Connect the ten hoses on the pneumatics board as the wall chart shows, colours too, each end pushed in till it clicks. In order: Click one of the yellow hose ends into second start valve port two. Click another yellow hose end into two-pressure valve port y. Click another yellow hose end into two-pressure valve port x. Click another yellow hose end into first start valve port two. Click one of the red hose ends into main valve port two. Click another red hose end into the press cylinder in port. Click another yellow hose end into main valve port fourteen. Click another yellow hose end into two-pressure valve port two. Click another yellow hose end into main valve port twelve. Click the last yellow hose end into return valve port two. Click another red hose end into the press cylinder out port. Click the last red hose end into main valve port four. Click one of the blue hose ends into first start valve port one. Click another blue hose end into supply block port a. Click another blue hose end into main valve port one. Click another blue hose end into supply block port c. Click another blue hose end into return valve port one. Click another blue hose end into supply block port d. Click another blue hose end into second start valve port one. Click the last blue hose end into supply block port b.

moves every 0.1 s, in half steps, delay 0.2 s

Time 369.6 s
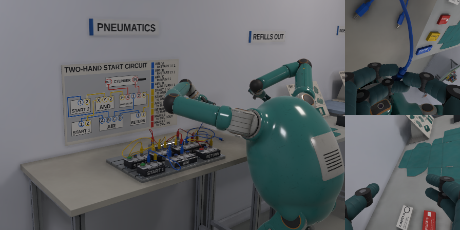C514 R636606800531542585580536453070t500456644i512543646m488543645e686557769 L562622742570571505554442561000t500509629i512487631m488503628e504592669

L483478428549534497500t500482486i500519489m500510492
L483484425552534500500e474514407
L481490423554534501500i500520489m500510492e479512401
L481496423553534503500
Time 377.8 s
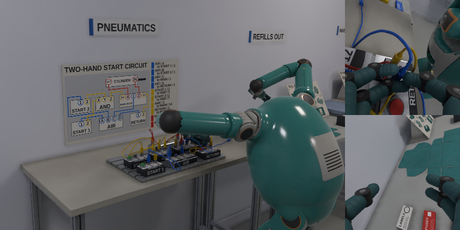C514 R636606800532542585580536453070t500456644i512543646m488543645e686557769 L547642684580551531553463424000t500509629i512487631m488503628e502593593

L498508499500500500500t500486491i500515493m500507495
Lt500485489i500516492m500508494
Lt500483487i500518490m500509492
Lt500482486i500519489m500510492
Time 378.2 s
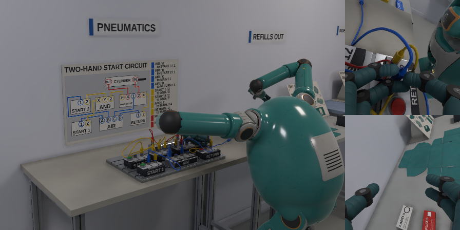C514 R636606800532542585580536453070t500456644i512543646m488543645e686557769 L547643684580551531553463424000t500509629i512487631m488504628e502594593

hold
L500506500
L498510499
L498514499
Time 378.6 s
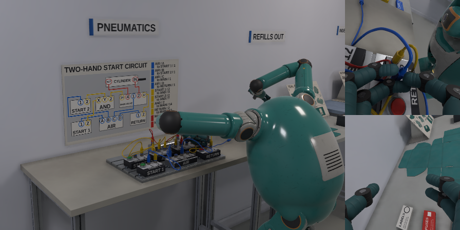C514 R636606800532542585580536453070t500456644i512543646m488543645e686557769 L547643684580551531553463424000t500509629i512487631m488505628e502594593

L498518499500500500500
L498522499
L498524499
hold
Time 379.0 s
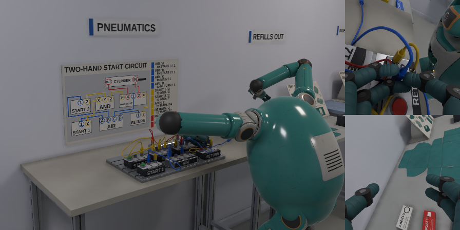C514 R637606800532542585580536453070t500456644i512543646m488543645e686557769 L547644684580551532553464423000t500509629i512487631m488505628e502595593

L497516497
hold
hold
L497508497
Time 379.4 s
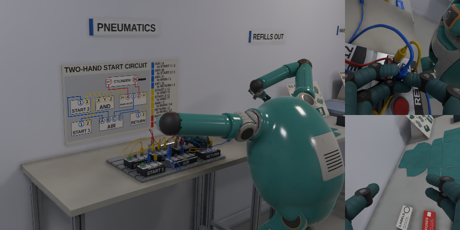C514 R637606800532542585580536453070t500456644i512543646m488543645e686557769 L547645684580551532553464423000t500509629i512487631m488505628e501596593

L497500497
L498498499
hold
hold
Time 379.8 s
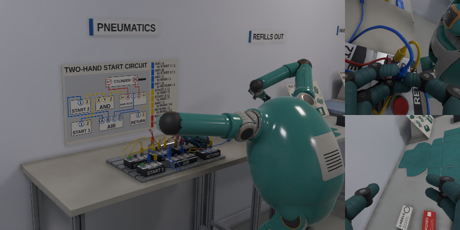C514 R636607800532542585580536453070t500456644i512543646m488543645e686558769 L547644684580551531553464424000t500509629i512487631m488505628e502595593

hold
L498498499
L500494500
L500490500
L499486502
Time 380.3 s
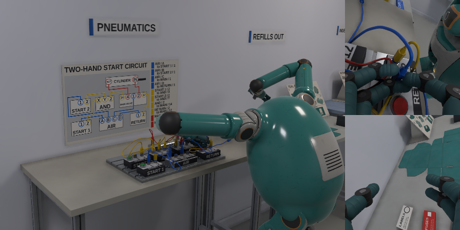C514 R636606800532542585580536453070t500456644i512543646m488543645e686557769 L547644684580551531553463424000t500509629i512487631m488505628e502595593

L499482502
L498484499
L498484499
L500478500t500485488i500517491m500507494
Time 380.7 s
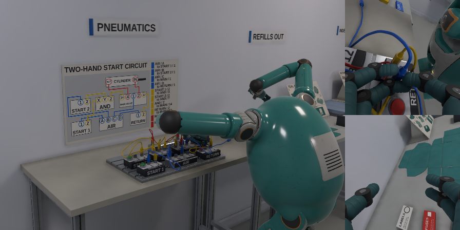C514 R636606800532542585580536453070t500456644i512543646m488543645e686557768 L547641684580551531553463424000t500508629i512487631m488505628e502594593

L500468500t500487490i500515492m500505495
L500458500
L502452501
L500454500
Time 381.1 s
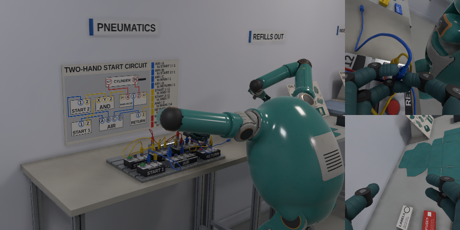C514 R636606800532542585580536453070t500456644i512543646m488543645e686557769 L547635684580551531553463424000t500508629i512487631m488505628e503591592

L500470500
hold
hold
hold
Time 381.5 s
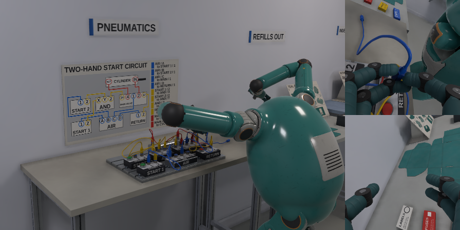C514 R636606800532542585580536453070t500456644i512543646m488543645e686557769 L547628684580551531553463424000t500508629i512487631m488505628e504586592

hold
hold
hold
hold
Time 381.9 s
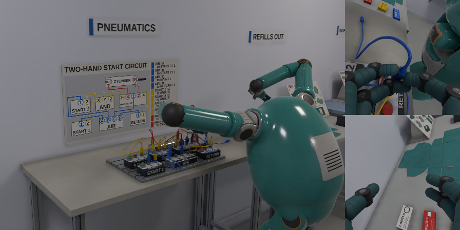C514 R636606800532542585580536453070t500456644i512543646m488543645e686557769 L547628684580551531553463424000t500508629i512487631m488505628e504586592

hold
hold
hold
hold
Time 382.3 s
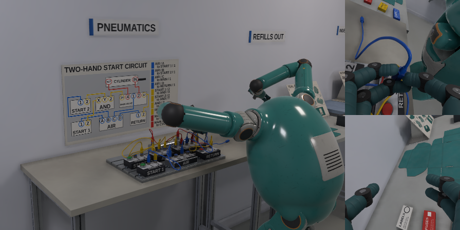C514 R636606800532542585580536453070t500456644i512543646m488543645e686557769 L547628684580551531553463424000t500508629i512487631m488505628e504587592

hold
hold
hold
hold
hold
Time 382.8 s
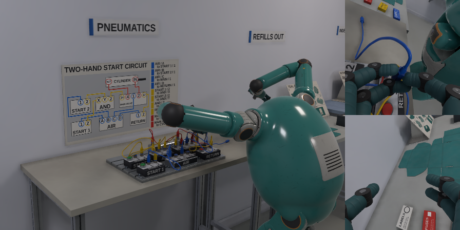C514 R636606800532542585580536453070t500456644i512543646m488543645e686557769 L547628684580551531553463424000t500508629i512487631m488505628e504587592

hold
hold
hold
L490504494506502500500
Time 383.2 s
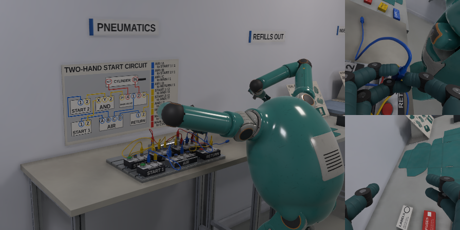C514 R636606800532542585580536453070t500456644i512543646m488543645e686557769 L547628684580551531553463424000t500508629i512487631m488505628e504587592

L482510487510504498500
L485522487
L491532492
L497540497
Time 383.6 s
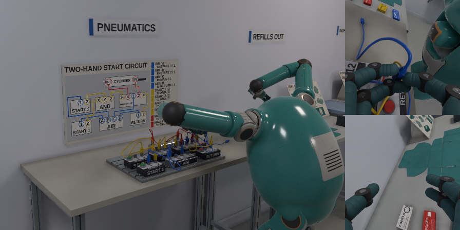C514 R636606800532542585580536453070t500456644i512543646m488543645e686557769 L545629683581549532552465422000t500508629i512487631m488505628e505585591

L498540499
L500534500
L502528501
L505516504
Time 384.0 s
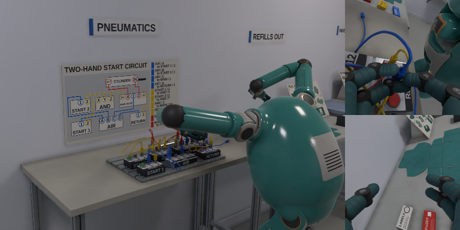C514 R636606800532542585580536453070t500456644i512543646m488543645e686557769 L544636682581549532551466421000t500508629i512487631m488505628e504588591

L507508504
L510502506
L512500508
L510500506
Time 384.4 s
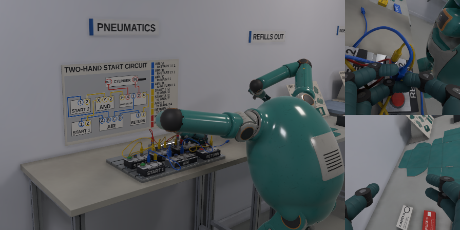C514 R636606800532542585580536453070t500456644i512543646m488543645e686557769 L544640682581549532552466421000t500508629i512487631m488505628e503592592

L508500506
L506500505
hold
hold
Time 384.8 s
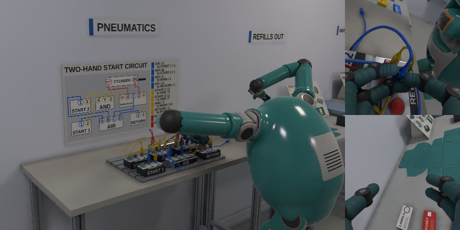C514 R636606800532542585580536453070t500456644i512543646m488543645e686557769 L547640684581549532552466421000t500508629i512487631m488505628e502594592

hold
L500500497
L500502497
L501508498
L500514500
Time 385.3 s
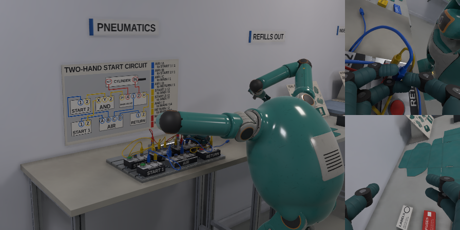C514 R636606800532542585580536453070t500456644i512543646m488543645e686557769 L547640684581549532552466421000t500508629i512487631m488505628e502594592

L500516500e497506503
L500516500e497506503
Lt500485489i500517491m500507494e499504502
L500506500500500500500t500483487i500518490m500508493
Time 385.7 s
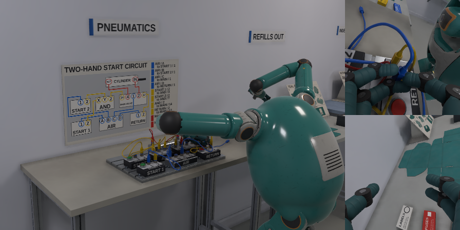C514 R636606800532542585580536453070t500456644i512543646m488543645e686557769 L547642684581549532551466421000t500508629i512487631m488505628e502595593

Lt500482486i500520489m500510492
hold
L500506500
L500508500
L500512500
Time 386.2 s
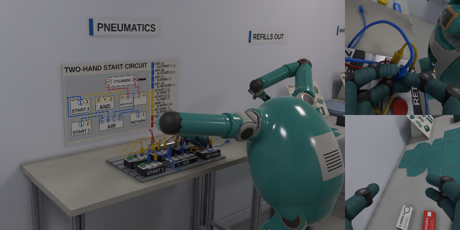C514 R636606800532542585580536453070t500456644i512543646m488543645e686557769 L547643684581549532551467421000t500508629i512487631m488505628e502595593

L499518502
L500522500
L500526500
L500522500
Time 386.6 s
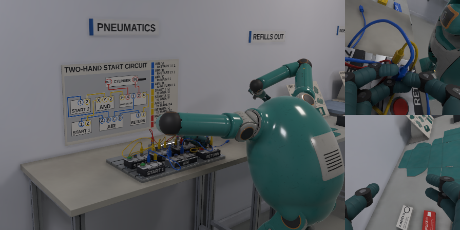C514 R636606800532542585580536453070t500456644i512543646m488543645e686557769 L547644684581549532551467421000t500509629i512487631m488505628e502596593

L500522500
hold
hold
hold
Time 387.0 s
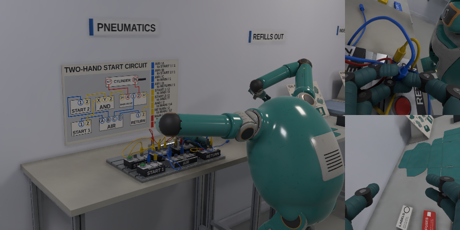C514 R637606800532542585580536453070t500456644i512543646m488543645e686557769 L547645684581549532551467421000t500509629i512488630m488506627e501597593

L500508500
L501500498
L500498500
hold
Lt500484488i500517491m500507494
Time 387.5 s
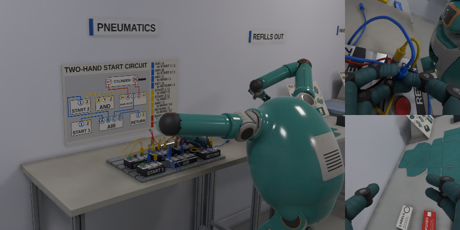C514 R636607800532542585580536453070t500456644i512543646m488543645e686557769 L547645684581549532552467421000t500509629i512487631m488506628e502596593

Lt500487491i500515493m500505496
Lm500504496
Lt500492494i500510495m500498499
Lt500503499i500501498m500486501
L497498500t500510500i500495499m500479502
L496494499502502501500t500511501i500494500m500480503
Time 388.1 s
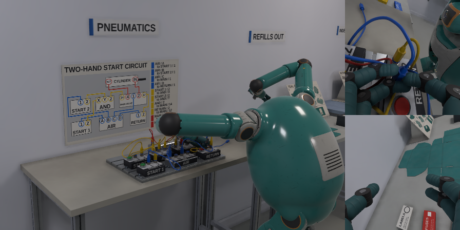C514 R636606800532542585580536453070t500456644i512543646m488543645e686557768 L547645684581549532551466421000t500509629i512487631m488504628e502596593

L490492497t500509501i500495500m500479504
L484488494500500500500t500504500i500497500m500485502
L466476487t500501500i500499500m500489501
L450466481
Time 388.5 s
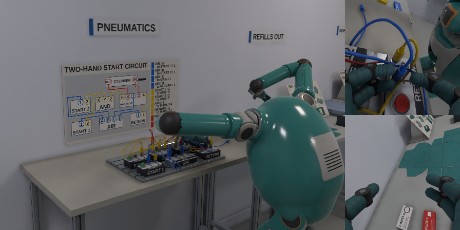C514 R636606800532542585580536453070t500456644i512543646m488543645e686557769 L546644683581549532551467421021t500520630i512481631m488482630e502595593

L444462479i500501500m500499500
L449458480498498499500m500505500
L472444492487490497500m500507500
L499430510472482492500
